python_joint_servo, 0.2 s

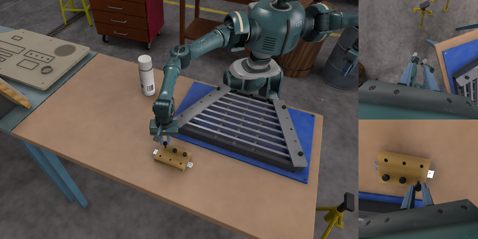R joints 83 68 -85 49 -92 87 -7, 463 -625 67, 0 -1 -100, -20 -98 0, 17. L joints 123 65 -102 129 112 -96 86, 325 246 209, 0 0 -100, 38 -92 -1, 28. Torso joints 469. Base. Camera 1094 -680 936, -65 12 -75, 18 98 0
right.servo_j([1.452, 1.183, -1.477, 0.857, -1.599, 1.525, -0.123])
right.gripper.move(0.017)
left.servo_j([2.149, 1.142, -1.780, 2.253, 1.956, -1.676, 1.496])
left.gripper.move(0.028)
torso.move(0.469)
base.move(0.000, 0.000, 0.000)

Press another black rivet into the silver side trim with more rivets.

right.servo_j([1.542, 1.203, -1.454, 0.930, -1.636, 1.633, -0.072])
right.gripper.move(0.000)
